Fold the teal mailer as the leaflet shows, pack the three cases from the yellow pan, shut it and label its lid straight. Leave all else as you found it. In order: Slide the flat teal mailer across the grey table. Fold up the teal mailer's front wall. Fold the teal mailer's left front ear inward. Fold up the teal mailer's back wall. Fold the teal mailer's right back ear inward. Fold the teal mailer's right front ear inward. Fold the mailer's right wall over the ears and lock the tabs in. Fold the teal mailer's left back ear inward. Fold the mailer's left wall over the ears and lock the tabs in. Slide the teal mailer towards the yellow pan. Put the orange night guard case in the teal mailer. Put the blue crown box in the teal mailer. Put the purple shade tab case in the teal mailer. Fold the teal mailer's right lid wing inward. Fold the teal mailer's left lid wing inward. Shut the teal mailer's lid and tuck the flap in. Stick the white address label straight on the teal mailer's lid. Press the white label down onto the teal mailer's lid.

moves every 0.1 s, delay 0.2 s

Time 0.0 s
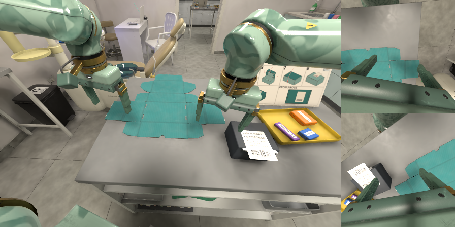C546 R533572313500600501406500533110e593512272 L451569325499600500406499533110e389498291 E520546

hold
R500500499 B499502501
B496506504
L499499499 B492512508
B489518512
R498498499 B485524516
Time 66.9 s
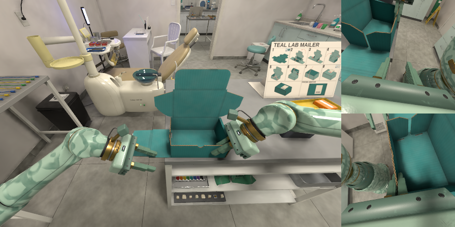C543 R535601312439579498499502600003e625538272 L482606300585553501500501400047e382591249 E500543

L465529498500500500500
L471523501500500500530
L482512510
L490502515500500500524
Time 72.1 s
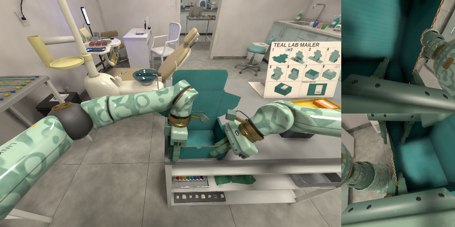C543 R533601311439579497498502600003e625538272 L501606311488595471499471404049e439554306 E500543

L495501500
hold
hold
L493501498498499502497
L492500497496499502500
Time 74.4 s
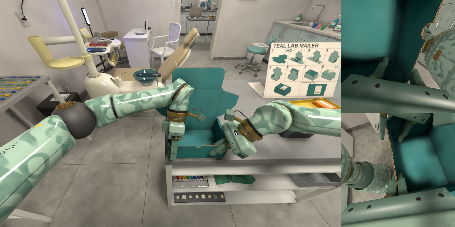C543 R533601312439579498498501600003e624538274 L500605311490589455499454411052e439556306 E500543

hold
hold
hold
L501496498501497497495
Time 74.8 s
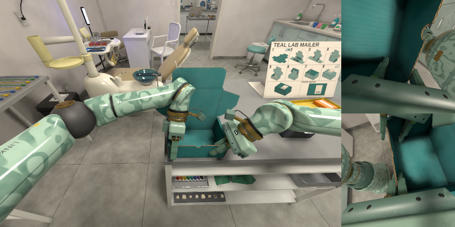C543 R533601312439579498498501600003e624538273 L501605310490589455499455411050e439555306 E500543

L502490498505494495494
L503480500509494493500
L504471502511495491500
L504464503513496490500
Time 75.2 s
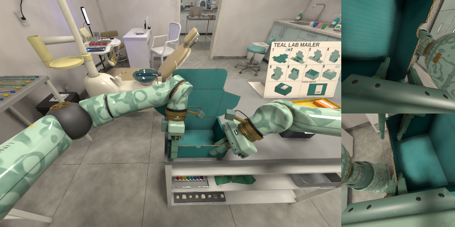C543 R533601312439579498498501600003e624538273 L501600310498592462502462408044e435556305 E500543

R501501500 L501462505513496489500
R510501505 L488467513510497486500e469501495
R522501510 L473472523506497482500
R530501515 L462478529503497480500
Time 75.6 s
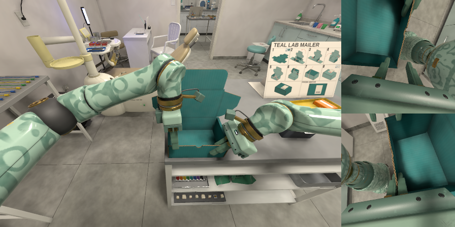C543 R535601313439579497498501600003e624538273 L500585314517596480502479402044e424554305 E500543

R535502517 L459481530501497480500
R538502519 L457481531501498480500
R538502519 L457480532501498480500
R537502519 L458480532501497480500e472509482
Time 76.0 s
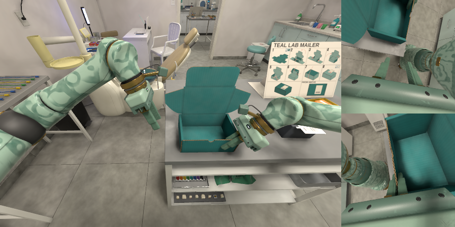C543 R549601320439579497498501600003e628539268 L483576327546588484500482402044e404558297 E500543

R537503519500501500500 L457480532501497480500
R538503518 L457480531501498480500
R539503518 L457479532501498480500
R538503519 L459480531501497480500
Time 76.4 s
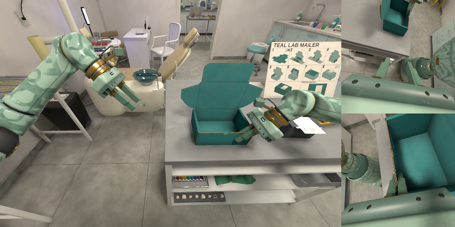C543 R564601328439579498498501600003e629540266 L464567340570570488499484401044e394560290 E500543

R536503518e496498508 L462481528501497482500
R531503515 L470485522501498486500
R523503511500501500517 L481489515501499491500
R513503506 L491494508
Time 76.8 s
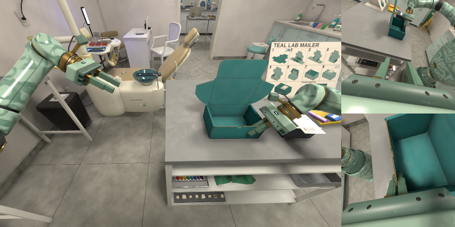C543 R579601336439579498498501600003e628539268 L447559352587549492499486401044e392557289 E500543

R505502502500500500500 L498498502500500499500
R501500500
R501498499
R507488500
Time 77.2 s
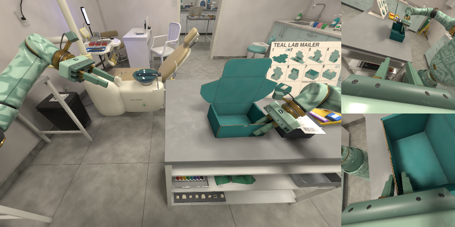C543 R582602337439579498499502600020e627540269 L444558354588546492498486401044e392556290 E500543

R513475501
R516463501
R517456501500501500504 L500500499
R517458503498504498500
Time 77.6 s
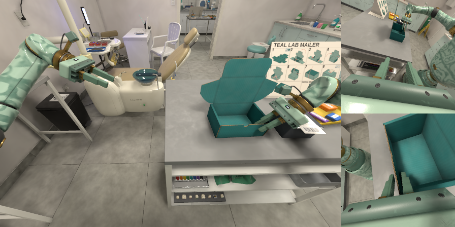C543 R587592338439579498499501600020e628537267 L445558354588546492498486401044e392556290 E500543

R516467506496509496509
R516483510494517493500
R518498514492524490509
R519505516491528488500e497491504
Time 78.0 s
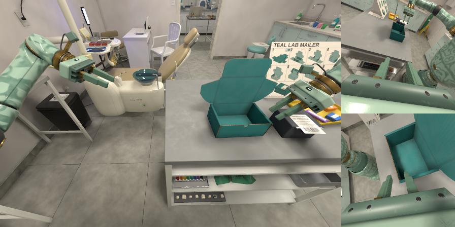C543 R594578340444583503514506599033e628532266 L445558354588546492498486401044e392556290 E500543

R520506517490528488510
R520504516491528488500
R520505515491528488509
R520505514491528488500
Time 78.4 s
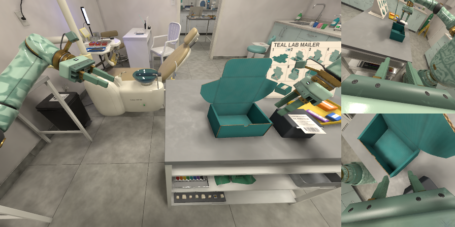C543 R603580347462592510554513583052e626528269 L445558354588546492498486401044e392556290 E500543

R520504514491528488509
R520504514491528488500
R519504513491527488507
R517504511492524489500
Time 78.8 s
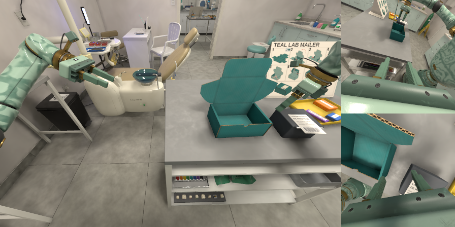C543 R612582354483598508586511551070e620526277 L445558354588546492498486401044e392556290 E500543

R514503509493520491500
R511502506495515493500
R507500504497509495500
hold
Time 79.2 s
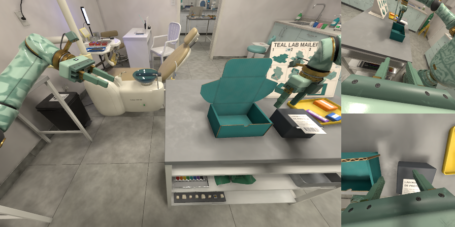C543 R618584358497600501598502521077e612525285 L445558354588546492498486401044e392556290 E500543

R501500500500501499503
R500500499500501500500
hold
hold
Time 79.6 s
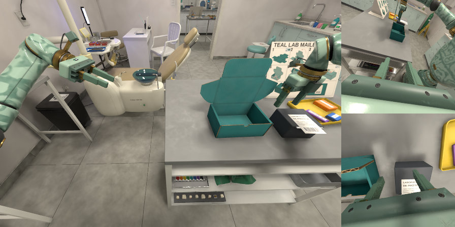C543 R619584359500600500599500517080e610526287 L445558354588546492498486401044e392556290 E500543

hold
hold
hold
L500499499
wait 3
B501498500
B502491501
B504480501
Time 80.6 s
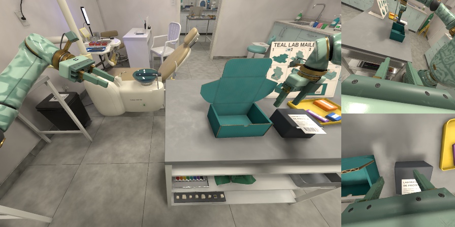C543 R619584359500600500599500517080e611525287 L445558354588546492498486401044e392556290 E500543

B507470501
B509461501
B511452502
B512445503
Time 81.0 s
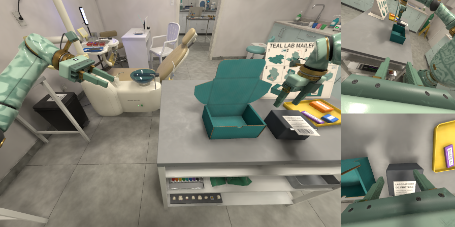C543 R619584359500600500599500517080e609525286 L445558354588546492498486401044e390556289 E500543

L502499499 B513440503
B515436503
B515435503
B515434503
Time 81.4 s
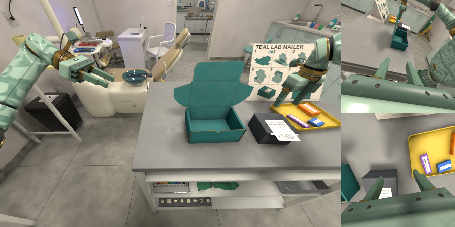C543 R619584359500600500599500517080e611526287 L445558354588546492498486401044e392556290 E500543

B515436502
B514439502
B512444502
B511450502
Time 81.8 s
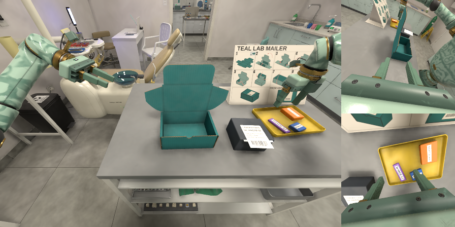C543 R618584359499600500599501517080e610525287 L445558354588546492498486401044e391556290 E500543

B510457502
B508466502
B506475501
B503486500
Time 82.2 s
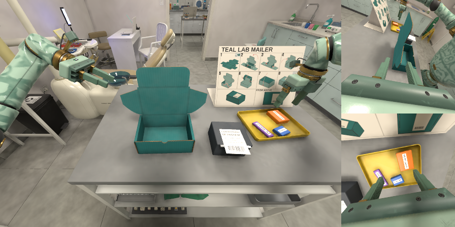C543 R618584359499600500599501517080e610525287 L445558354588546492498486401044e391556289 E500543

hold
hold
hold
hold
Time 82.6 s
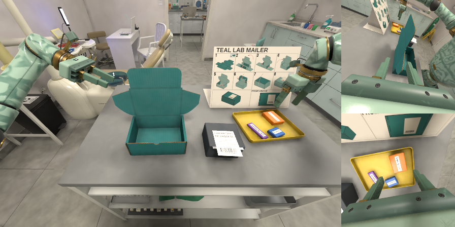C543 R618584359499600500599501517080e610526287 L445558354588546492498486401044e391556290 E500543

hold
hold
hold
R500510501
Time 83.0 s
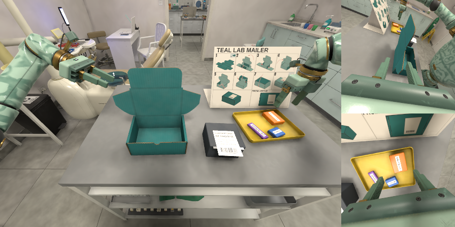C543 R619584359500600500599500517080e610525287 L445558354588546492498486401044e391556290 E500543

R501523503500499500500
R502533504
R502537504501499499500
R501534503
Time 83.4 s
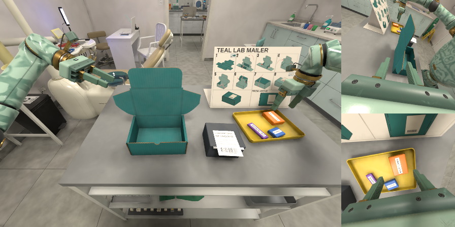C543 R619593360500600499598500518080e609530289 L445558354588546492498486401044e392556290 E500543

R501528501
R500522500
R500518500
R500510499
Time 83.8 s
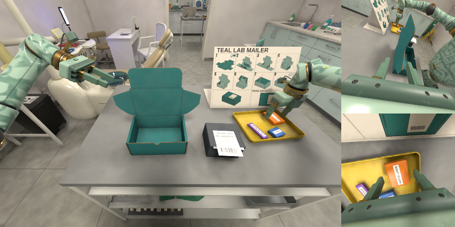C543 R619605361500600500598500518080e609536290 L445558354588546492498486401044e392556290 E500543

hold
hold
R500499500500500500495
R500499500
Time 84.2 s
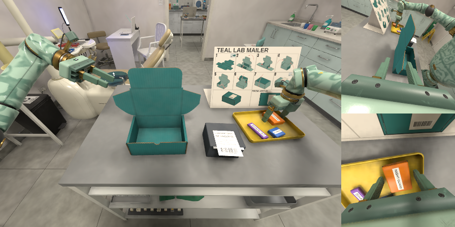C543 R619608361500600500598500518080e608539290 L445558354588546492498486401044e392556290 E500543

R500499499500500500495
hold
R500499499500500500495
hold
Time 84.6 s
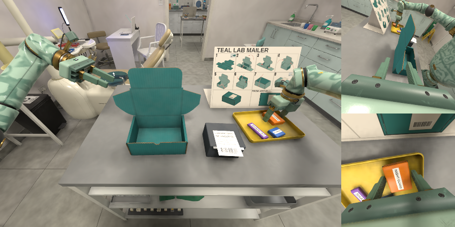C543 R619608361500600500598500518070e608539290 L445558354588546492498486401044e392556290 E500543

R500500500500500500495
hold
R500499499500500500495
R500499499
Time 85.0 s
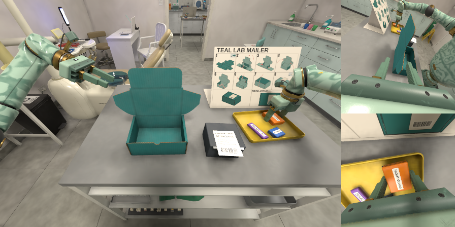C543 R619608361500600500598500518060e608539291 L445558354588546492498486401044e392556290 E500543

R500499499500500500495
hold
R500499500500500500495
hold
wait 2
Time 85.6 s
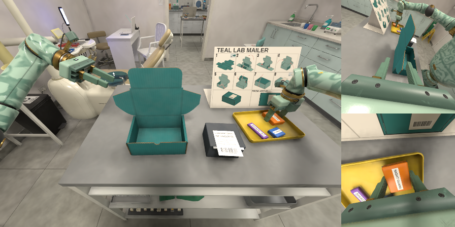C543 R619608361500600500598500518057e608539291 L445558354588546492498486401044e391556290 E500543

R499486499
R497470499500502500500
R487456496500511500500
R473451492500521500500
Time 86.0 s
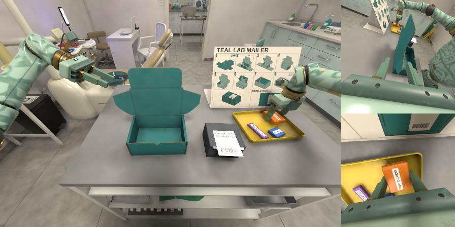C543 R619602361500600500598500517057e609535290 L445558354588546492498486401044e391556290 E500543

R458459487500528500500
R446473482500531501500
R438486479500533501500
R433495478499533501500
